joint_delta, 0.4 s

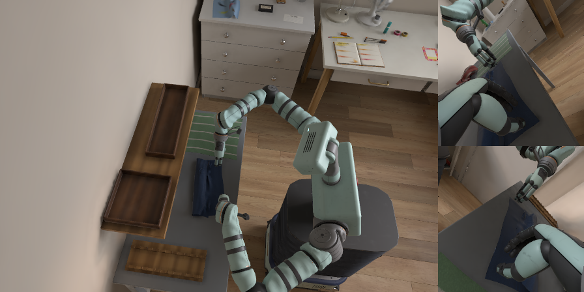R joints 91 70 -58 101 134 -76 -15, 561 -140 834, 0 0 -100, 10 100 0, 21, tips 13 22 105, 18 56 105, 4 57 105. L joints 83 63 -45 115 116 -81 15, 517 86 837, 0 1 -100, -24 97 1, 22, tips 12 -22 105, 18 -57 106, 4 -57 106. Torso joints 83. Base. Camera 523 628 2111, 3 -55 -83, -99 -12 4

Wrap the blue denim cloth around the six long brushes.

R478494486504474532480504t500498500i500502500m500502500 L472487490503467516488504t500502500i500498500m500498500 T502 B500500500
